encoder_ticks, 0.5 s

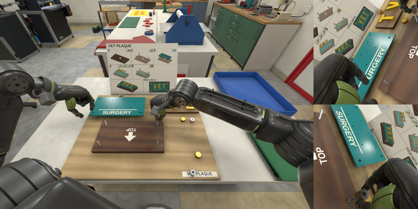R joints 82 3 -86 88 67 -59 25, 437 179 94, 0 0 -100, 44 90 0, 5, tips 15 33 124, 16 61 125, 6 45 63, -10 43 56, -22 42 51. L joints -21 54 59 132 81 -99 2, 294 424 164, -1 -1 -100, -98 19 1, 17, tips 15 -25 125, 15 -69 125, 6 -44 74, -10 -40 66, -21 -39 60. Torso joints 410. Base. Camera 96 36 533, 65 29 -70, 40 -92 0
2977,2077,1075,3045,2809,1376,2327,5,15,33,124,16,61,125,6,45,63,-10,43,56,-22,42,51,1811,2664,2720,3547,2965,924,2074,17,15,-25,125,15,-69,125,6,-44,74,-10,-40,66,-21,-39,60,410,0,0,2048

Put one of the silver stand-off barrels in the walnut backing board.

2962,2077,1067,3043,2795,1386,2328,0,16,43,121,17,51,122,6,45,63,-10,43,56,-22,42,51,1811,2664,2720,3547,2965,924,2073,17,15,-24,125,15,-69,125,6,-44,75,-10,-40,66,-21,-39,60,410,0,0,2048
